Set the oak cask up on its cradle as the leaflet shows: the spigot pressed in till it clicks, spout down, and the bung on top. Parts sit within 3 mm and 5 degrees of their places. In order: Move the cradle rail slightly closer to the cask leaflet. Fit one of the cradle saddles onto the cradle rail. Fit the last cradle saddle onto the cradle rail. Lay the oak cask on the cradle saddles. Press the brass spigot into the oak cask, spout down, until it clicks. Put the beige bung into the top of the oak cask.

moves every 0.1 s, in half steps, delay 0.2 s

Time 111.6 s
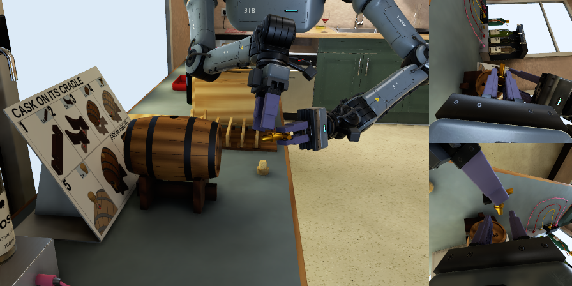C521 R530570456485588456528461412038e496553552 L541575454423495437490402519017e653550538

R430480524497504493540 L488510499528508505500
R419488520496504491540 L487512499532510508500
R415492520496506491530 L485512500534510509500
R415492520496506491500 L485512500534510507500
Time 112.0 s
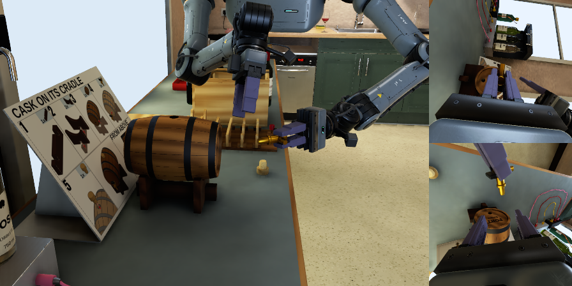C521 R518564461488588454523457412069e488556555 L538577454419503441495400501017e653548536

R415492520494506492500 L487512499534510507500
R415494520494506492500 L487514499534510509500
R417496519497506493500 L485512500536508508500
R418496516497506493500e503518527 L485512500536508506500
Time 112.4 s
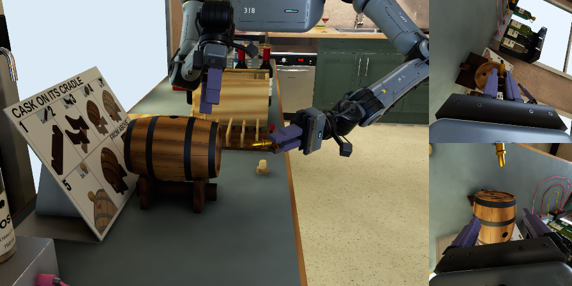C521 R499563466492587451516452414092e481562563 L535580454415513449500403475017e652547534

R422500512499506494500e509514520 L487512499533510505500
R430506509502504495500e507508510 L487512499535510504500
R434510505502504495500 L485512500537508504500
R437514501503504497500 L485512500537506504500
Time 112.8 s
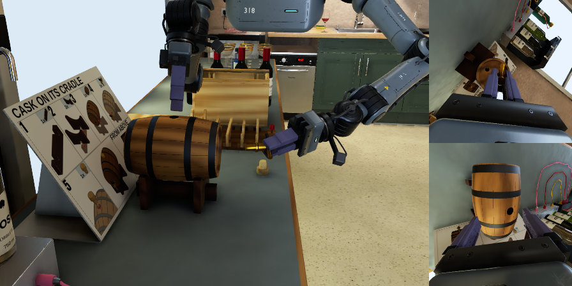C521 R481562469495587450510451414092e482566569 L532583454411521460502413450017e649546530

R437516501504504498500 L486514502536506502500
R439514501503504497500 L486512502534508503500
R439514501503504497500 L485510500535508504500
R441516500505504496500 L485510500537508504500
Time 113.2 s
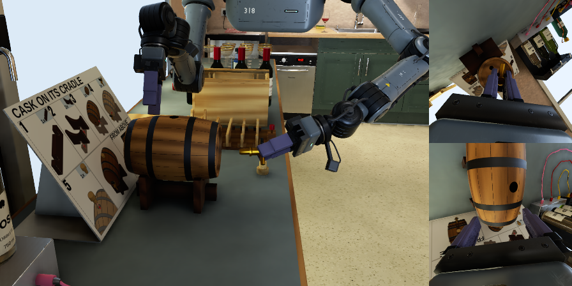C521 R466565470497588452506452412092e483567569 L528586455408528472501431428017e645545527

R447522499508504494500 L486512502536508502500
R456528495512504493500 L485512500535506500500
R471540489518506490500 L486512502536506497500
R484548483522506486500 L485512500536506497500
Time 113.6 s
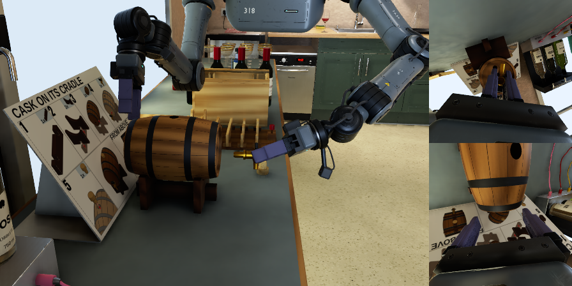C521 R454570470500590457501457410092e483565567 L525589455406532486498453412017e638543522

R494556481525506482500 L485512500536506497500
R502560479527504482500 L486512502535506495500
R505554481526504484500 L487512501531506495500
R505544482522504486500 L489510500527506497500
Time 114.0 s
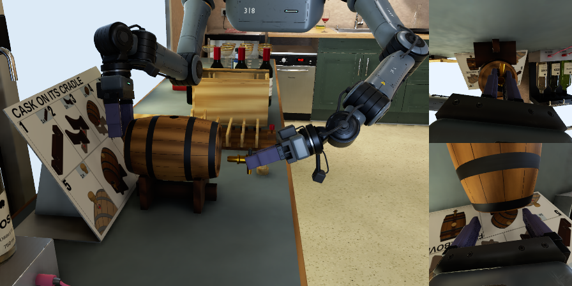C521 R451582466509596473493474404092e481559559 L522591455407536500493480402017e628540517

R503534488515504489500 L491506500519504498500
R501522493510502493500 L494504501512502497500
R501510497
hold
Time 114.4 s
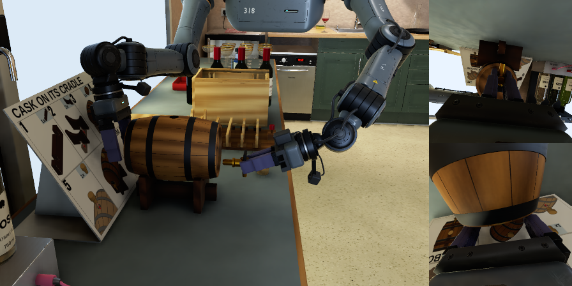C521 R452591462518597488489490401092e479550551 L519593455408537509489498401017e616535513

hold
L498498501501500502500
R500500500 L496498500
R501500502 L494500501
R503500501 L489500500
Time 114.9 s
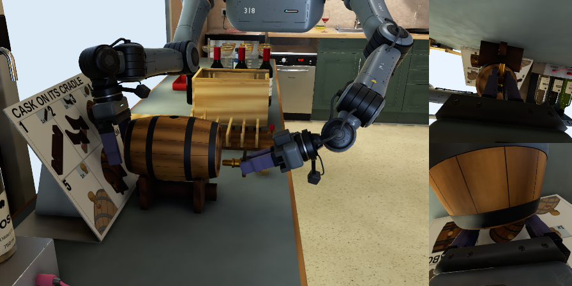C521 R452591462519598489489491401092e478549549 L519593455408537510489500401017e615535512

R504500500 L484500503
R506500499 L479500503500502500500
R506500499 L476500504
R508502499 L473500503
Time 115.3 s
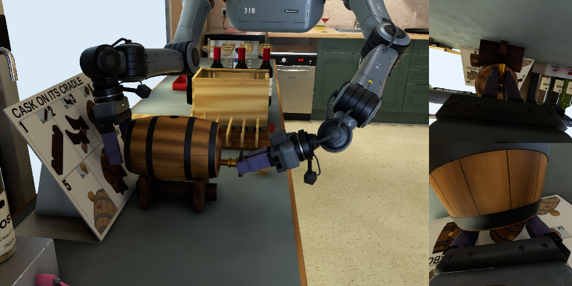C521 R452591462519598489489491401092e479549550 L517593456408537510489500401017e613535512

R509502500 L474498505501500502500
R509500500 L478498505
R513500499501498497500 L483498505499502503500
R518502496 L479496507
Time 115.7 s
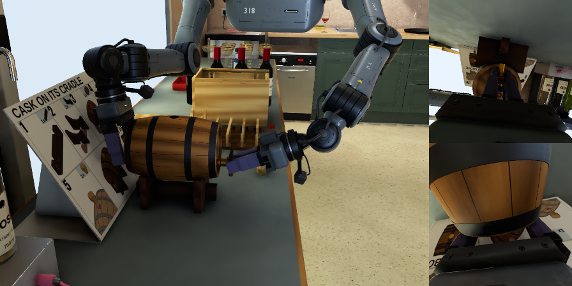C521 R454592462519598489489491401092e479550550 L511593456408537511488500401017e608534512

R523502497500498496500 L471494508499502503500
R528504499501498493500 L465492511
R531504497501496493500 L462492512500504504500
R535502495 L458492514
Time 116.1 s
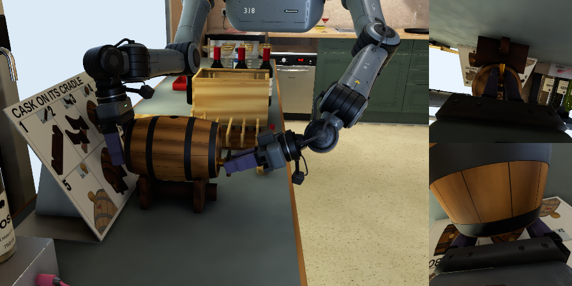C521 R454591462518598489489491401092e479549550 L511594456408537511488500401017e607534512

R538504497500496491500 L456490515
L454490516
hold
hold
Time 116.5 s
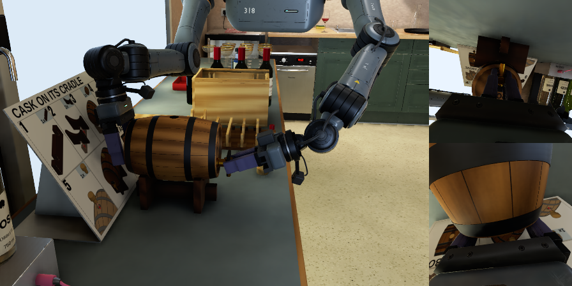C521 R454592462518598489488491401092e479549550 L511594456408537511488500401017e606534512

L456490515
R533502496500496491500 L461492515
R527502497501496493500 L468492512
R521502497499496494500 L477494508499502503500
R513500499499498494500 L485496506
R508500499500498496500 L493498503500502500500
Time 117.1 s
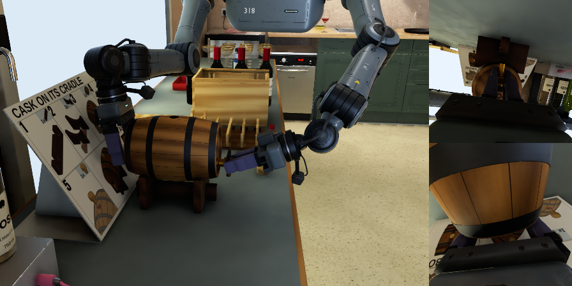C521 R454592462517598489488491401092e479549550 L511594456408537511488500401017e607534512

R504498498499498498500 L498498501
R502498499 L501498502500500500500
R502500499499500498500 L503498501
hold
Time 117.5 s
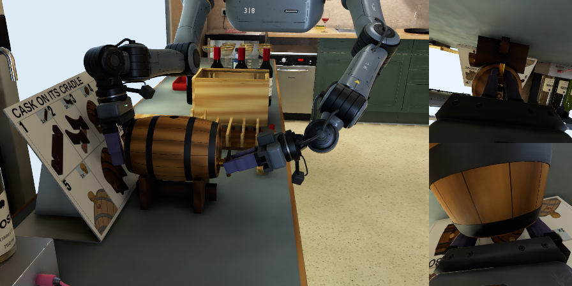C521 R454591462518598489489491401092e479550550 L511594456408537511488500401017e607534512

hold
hold
L502500499500502500533
hold
hold
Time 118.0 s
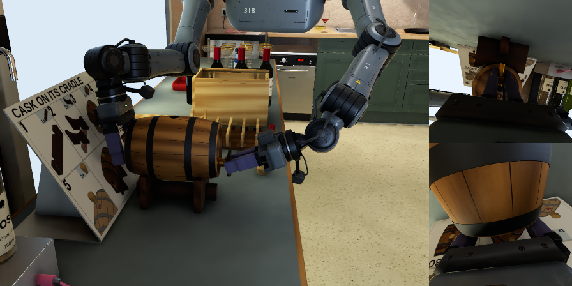C521 R454591462518598489489491401092e479550550 L511593456408537511489500401017e608535512

hold
hold
hold
hold
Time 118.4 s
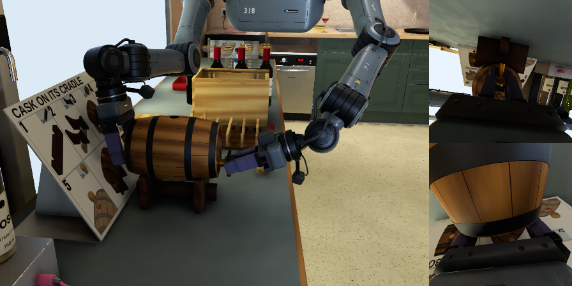C521 R454591462518598489488491401092e479550550 L511594456408537511488500401031e607534512

hold
R500498500 L504498500
R498494501 L511494500
R495488502 L521492497
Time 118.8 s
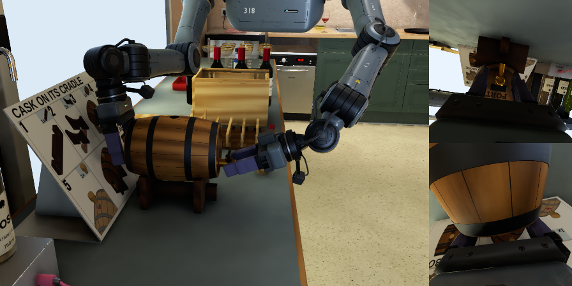C521 R454591462518598489488491401092e479550550 L511593456408537511488500401050e607534512

R493482503 L531490495
R489474500 L540486496
R486468497498498501500 L547482497
R483460490495498504500 L546484501499500498500
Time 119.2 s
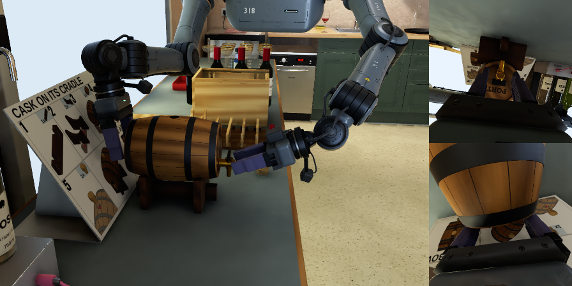C521 R453588463518598489489491401092e479549550 L516591456408537511488500401050e612534512

R480452478491498510500 L539490509500500496500
R479440463487494515500 L531496521500500491500
R482434453482492519500 L526504534499500487500
R490432452480490520464 L527512552499500483500e564508522
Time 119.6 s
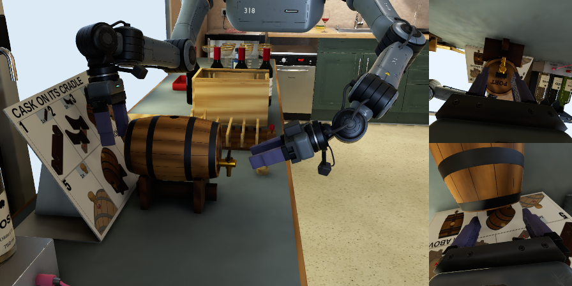C521 R449578459513598484491485402092e476547548 L526588457409539511488500401050e623534513

R502434460482488519500 L530518568499500478500
R516436467484486518500 L535522581500500474500
R526442475485486515500 L542522591498500470500
R529448481484486514500 L543520588497500469500
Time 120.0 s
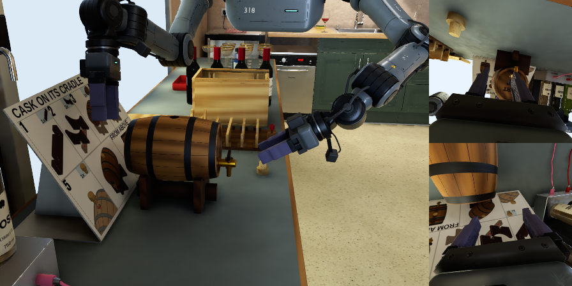C521 R448563449501596471503471404092e475542545 L532591469416553510488501401050e637536517

R528454483488486512500 L541516578496500471500
R520464487491490508500 L533510560495500478500
R513474490493494505500 L524506540498500486500
R508486494497496503500 L514504522499500492500
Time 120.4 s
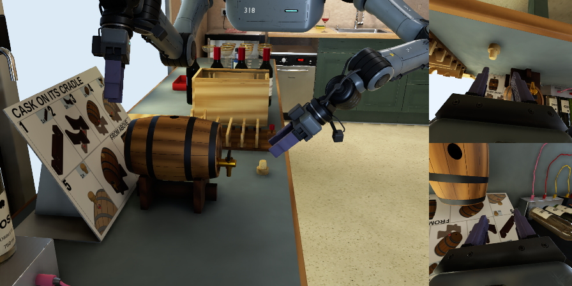C521 R454552445495592461516462409056e477541544 L542595488429570508490500401050e650536524

L506502508
hold
hold
hold
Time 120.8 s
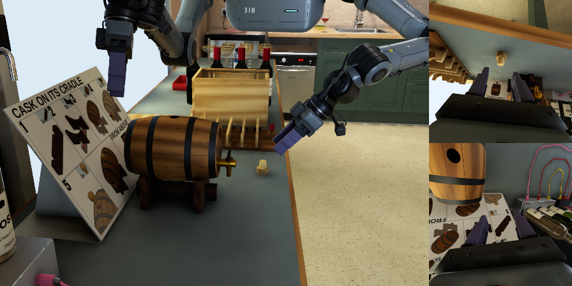C521 R455549444494591459519461410056e477541544 L544596492433574506490500401050e654535525

hold
L494506501
L485514500
L475524502502502499500
L470530502
L469534503
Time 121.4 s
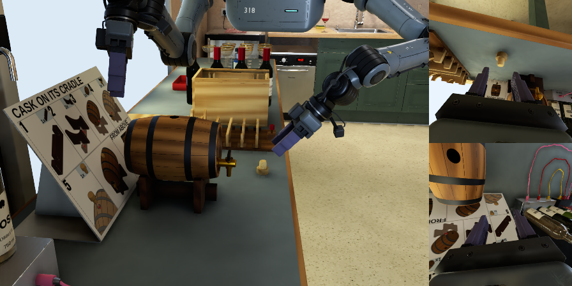C521 R455549444494591459519461410056e477541544 L543598492433574507490500401050e652536525

L471534504
L477526503
L484518503500500500464
L492510501
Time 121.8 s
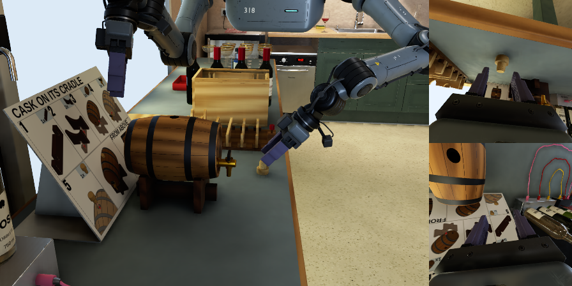C521 R455549444494591459519461410056e477541544 L536605493433574508489501401050e645540524

L496504502
hold
L500500500
hold
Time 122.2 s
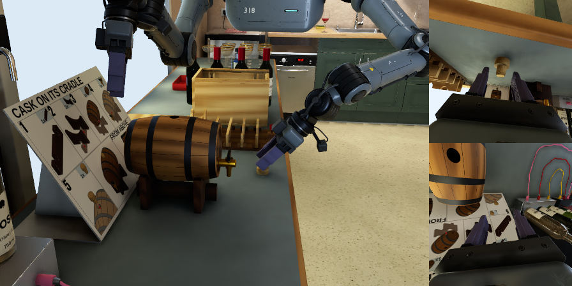C521 R455549444494591459519461410056e477541544 L534607493433574508489501401050e643542524

hold
hold
hold
L500492500500500500494
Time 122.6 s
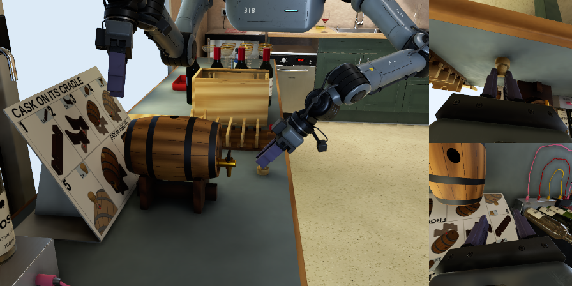C521 R455549444494591459519461410056e477541544 L534608493433574508489501401019e643542524

L500480500e506488493
L499466498e507482490
L497456499505498502500
L495454498512496503500
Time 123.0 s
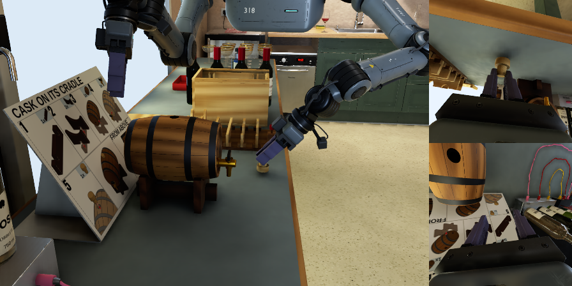C521 R455550444494591459519461410056e477541544 L534605493434574508489501401018e644541523

L493458499518496507500
L489464496525494511500
L487474495530492513500
L486478493532492512500
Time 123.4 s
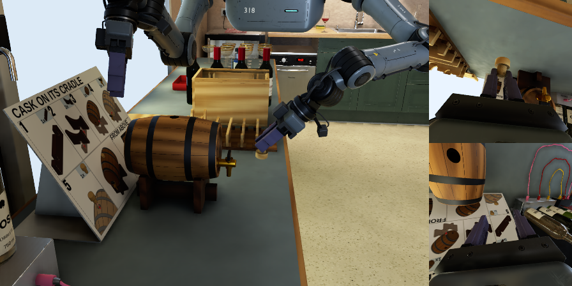C521 R455549444494591459519461410056e477541544 L532595492430570514492511401018e644538522

L485480496534492513500
L486478493534492513500
L487480495532492514500
L486478493532492514500
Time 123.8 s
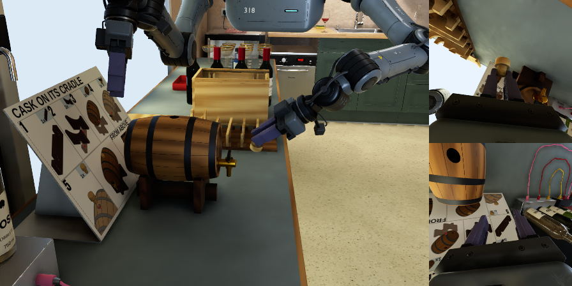C521 R455549444494591459519461410056e477541544 L529590491422558525496535406018e641539521

L486478493534492513500
L486478493533492512500
L488478492532490512500
L488476492532490514500
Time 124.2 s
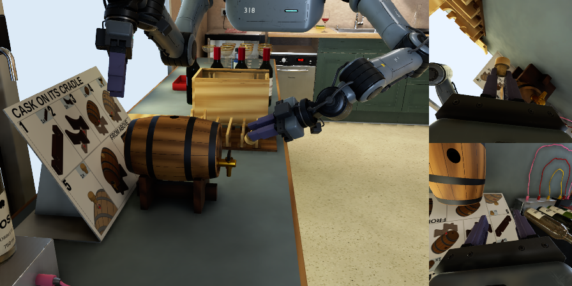C521 R455549444494591459519461410056e477541544 L526585490415542533496558418018e636541520

L488478492534492513500
R500500500498500501500 L485478491534492513500
R503498501 L485478491532492514500
R510498509499498503500 L487478490532494514500
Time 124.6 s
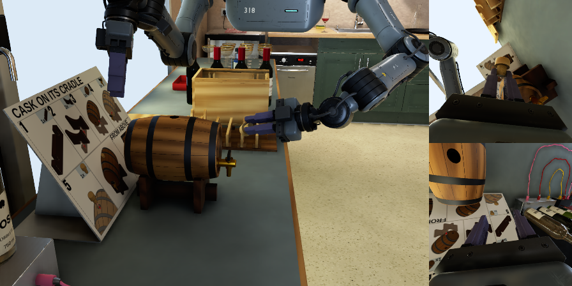C521 R455549444494591459519461410056e477541544 L524580488410524536495576435018e632544521

R518496516495494504500 L488476488532494514500
R531492526492492508500 L487476490532494514500
R541486534490490511500 L488476492534496513500
R548484540489488514500 L487476490535498515500
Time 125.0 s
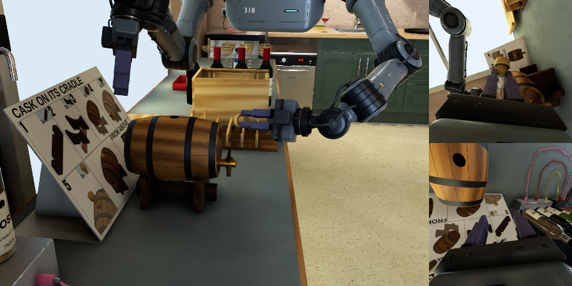C521 R458548447493589456523458412056e478544546 L521574485406505535488589456018e627547522

R552484543489488514500 L488474488533496516500
R554484544489488514500 L488474488532496514500
R555484546489486514500 L489476490532498514500
R555484546487486515500 L488476488533498516500
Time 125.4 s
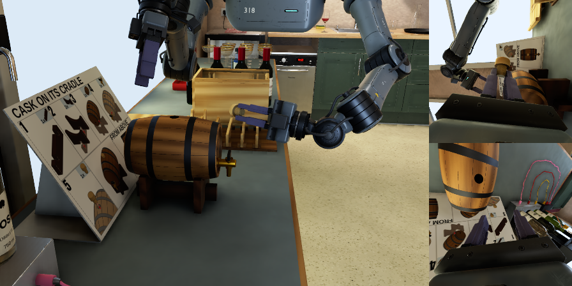C521 R469545456488584447535454418056e477553554 L518569483406485531479596480018e621550523

R554482544486488513500 L487476486533496516500
R551484541488488512500 L488476488533496516500
R549488537490488511500 L490478487533498516500
R544490531490486511500 L489476485533498516500
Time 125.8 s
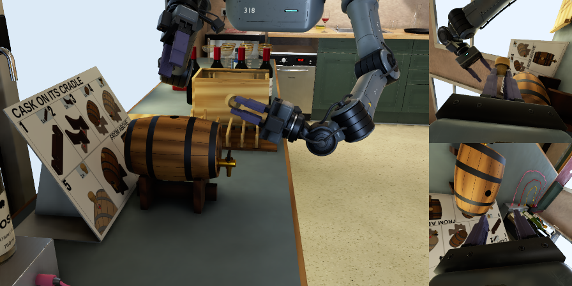C521 R481541466485576437548450428056e473560563 L515563480408467523468595504018e615553525

R542492525490486511500 L489476485532496514500
R538494523491488510500 L489478485532496514500
R537494521491488508500 L491480484533498516500
R536494517491488508500 L490478482533498516500
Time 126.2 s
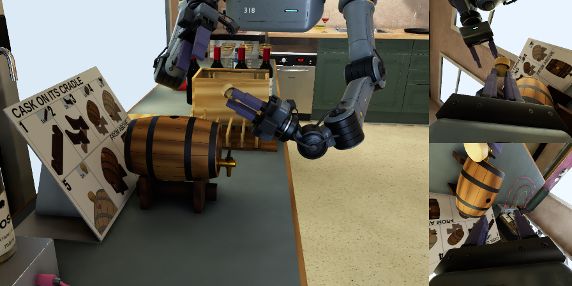C521 R492539473485570430559449437056e468562568 L513558477413453511457586527018e609558530

R536496517491488508500 L489478485535496515500
R535496520491488508500 L489478485535496515500
R536496521491488508500 L490480487533498516500
R533494516492490508500 L492482486528498514500
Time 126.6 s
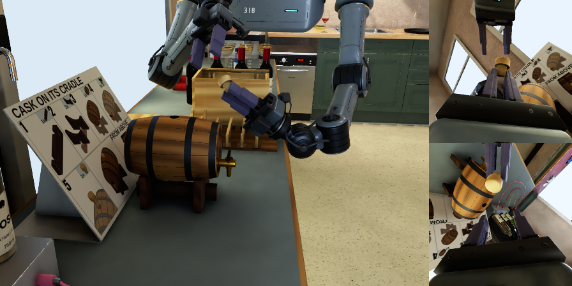C521 R500538477487563424568450447056e464562571 L511553474419442495447570547018e602563538

R528496514494492507500 L494484485525496511500
R520496511495492504500e493500505 L495490489518498507500
R512498508496494502500e500504504 L498494495511500506500
R508500503498498501500e499502503 L501496497506498504500
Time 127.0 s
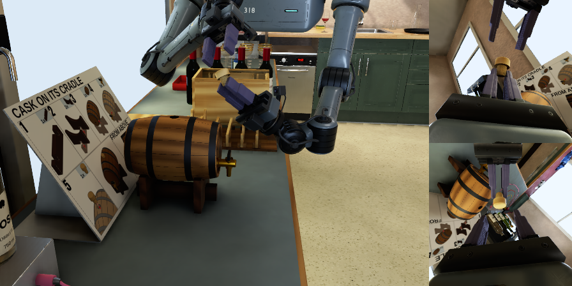C521 R506537481489558419575451455056e458560571 L509550471425436481440553559018e594568548

hold
hold
hold
R500506489
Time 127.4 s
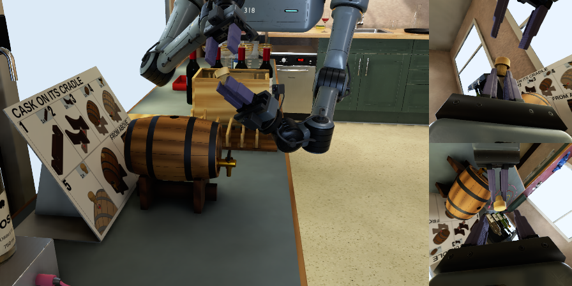C521 R508537482490557418576451457056e458560572 L509549470427436478438550561018e592569551

R497512479
R496520471499500503500
R495524465
R496520467
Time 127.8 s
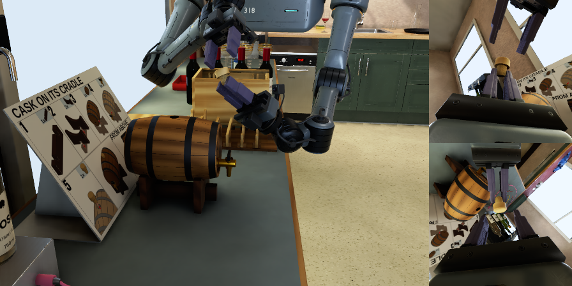C521 R507538478490557418576451456056e458561572 L509549470427436478438550561018e592569551

R498516477
hold
R499502498
hold
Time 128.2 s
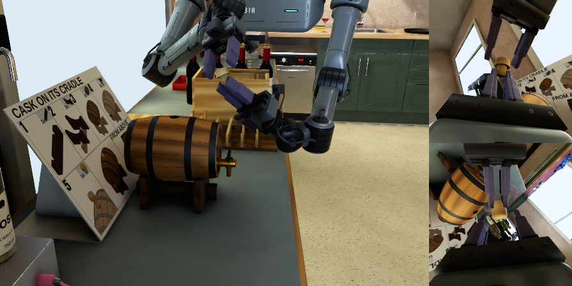C521 R507543472489557418576452457056e459561571 L509549470427436478438550561018e592569551

R500500500500500500469
hold
hold
hold
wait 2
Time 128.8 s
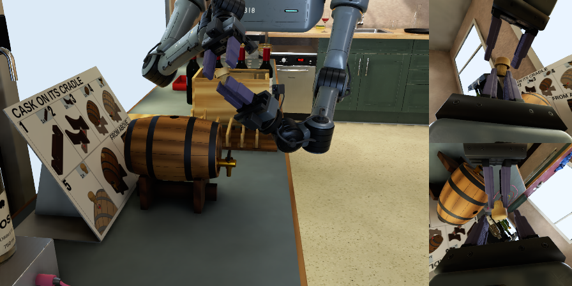C521 R507543472489557418576452457056e459561571 L509549470427436478438550561018e592569551

hold
hold
R500500500500500500493 L500500500500502500532
R500500500500500500504
hold
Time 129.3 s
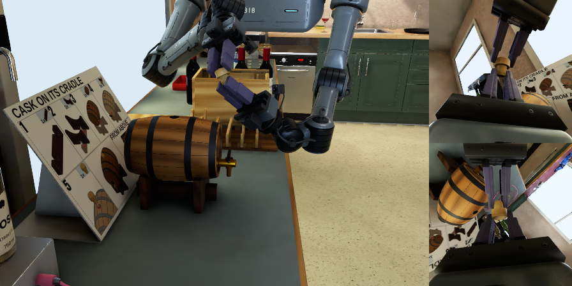C521 R507543472489557418576452457030e459561571 L509549470427436478438550561018e592569551

R500500500500498500500
hold
R500500500
hold
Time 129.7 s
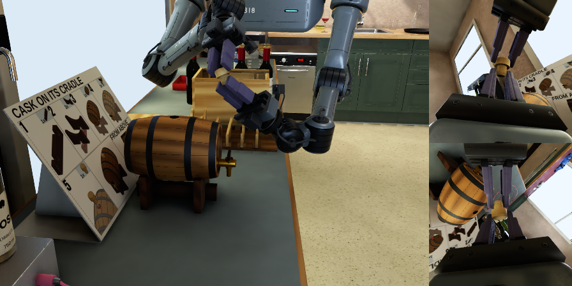C521 R507543472490557418576452457030e460561572 L509549470426436478439550561030e592568550

hold
L503504501
L511510504
R497502499 L520516506
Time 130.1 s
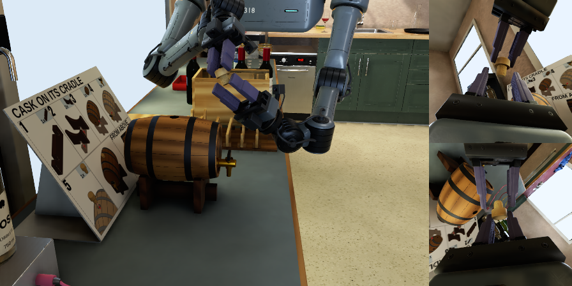C521 R507543472490557418576452457030e460561572 L509549470426436479439550561050e592568550

R494504496503500503500 L527524508
R484508489508500508500 L529526507
R472512482512500512500 L527524506
R459518476516500517500 L519518505
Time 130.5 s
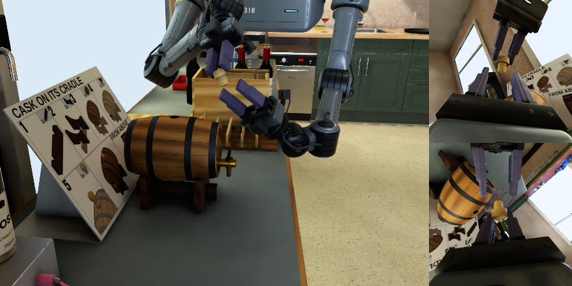C521 R505543472489558419577454456030e460562572 L514553472426436478439550561050e595570551

R448522471522502521500
R442524467524502524500 L502502499
R441524465524500524500 L499500498
R444522468523500523500
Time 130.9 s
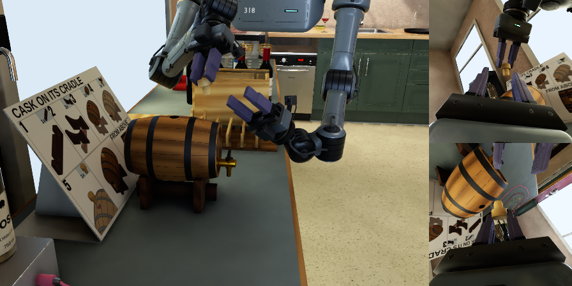C521 R495548466480567428582472450030e465561569 L517557472426436478439550561050e598570551

R451520473520500522500
R460514478516500517500
R474510485509500511500
R486506493505500507500
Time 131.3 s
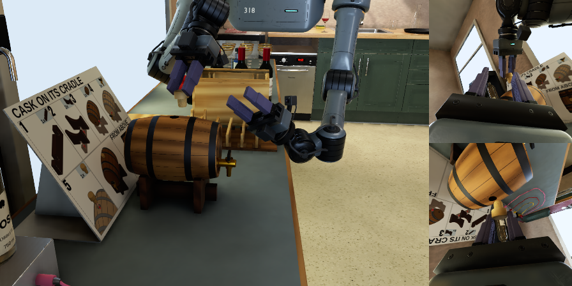C521 R484553459468573440585495448030e465557563 L517557472426436479439550561050e598570551

hold
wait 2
R500502500
R500504500
R500506500499500498500
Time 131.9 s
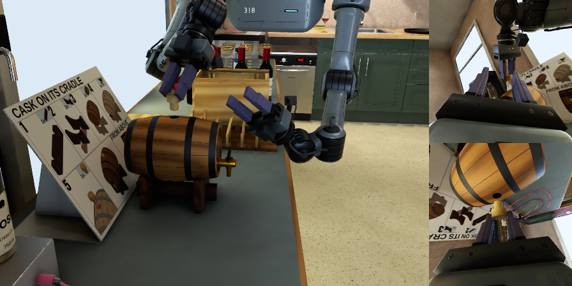C521 R481554457465574443585500448030e464555561 L517557472426436479439550561050e598570551

R500510500
R500516500
R499522498
R500526500
